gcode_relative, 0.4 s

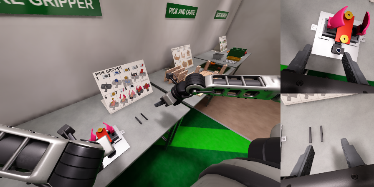R 410 -296 177, 55 20 -81, 34 -94 0, 54. L 308 53 157, 48 11 -87, 24 -97 1, 62. Base. Camera 118 -37 526, 71 -34 -61, -43 -90 0

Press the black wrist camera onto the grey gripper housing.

T2 G91 G1 X-2.8 Y3.8 Z5.3 A0.3 B-0.4 C-0.1 S62.2
